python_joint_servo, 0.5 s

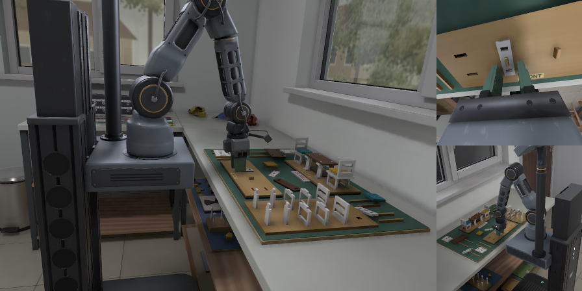R joints -8 23 142 -3 9 11, 353 37 41, 10 0 -99, 0 -100 0, 31. Torso joints 465. Base. Camera 49 -905 372, 23 94 -26, 97 -22 6
arm.servo_j([-0.133, 0.394, 2.486, -0.061, 0.159, 0.195])
arm.gripper.move(0.031)
torso.move(0.465)
base.move(0.000, 0.000, 0.000)

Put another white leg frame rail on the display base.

arm.servo_j([-0.094, 0.424, 2.311, -0.010, 0.341, 0.375])
arm.gripper.move(0.071)
